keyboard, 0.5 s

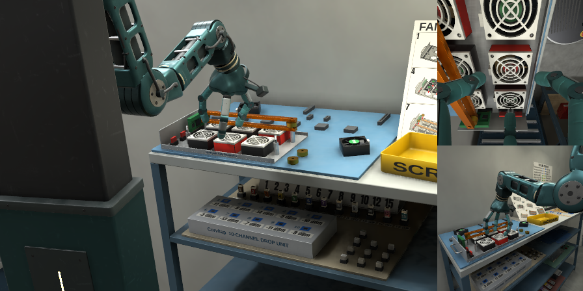R -42 487 1463, -23 96 15, -87 -14 -48, 78, tips 0 -47 152, 41 24 152, -41 24 153. Base. Camera 1444, -4 35 94, 99 11 0

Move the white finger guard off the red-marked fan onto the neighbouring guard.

> d3 f22 s1 x1
